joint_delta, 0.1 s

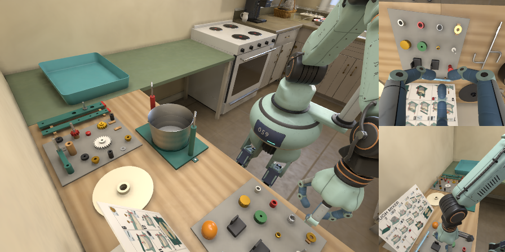R joints -34 28 103 -11 40 -20, 431 279 199, 10 -1 -99, 46 89 4, 25, tips 0 -21 133, 18 10 133, -17 10 133. Torso joints 306. Base. Camera 838 217 661, -55 -53 -64, -74 67 7

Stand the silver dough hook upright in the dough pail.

R447551436513522483501t500500499i500500500m500500500 B500500500
